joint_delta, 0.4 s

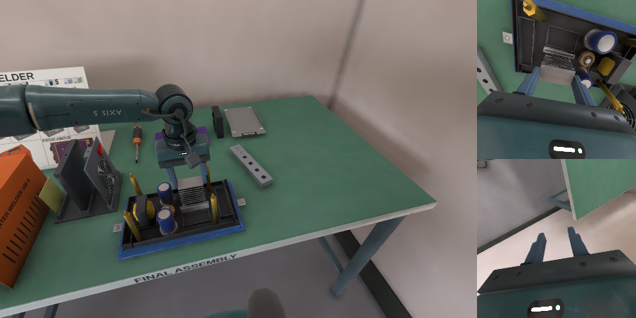R joints 111 106 -78 134 -84 96 -75, 306 -412 1070, 41 -1 -91, 89 22 40, 43. L joints 97 38 -105 95 -86 78 -104, 487 170 895, 1 0 -100, -34 94 -1, 62. Torso joints 362. Base. Head 6 41. Camera 113 9 1299, 76 8 -65, 10 -99 0

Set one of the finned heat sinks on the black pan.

L499500499500499499500515 B500500500
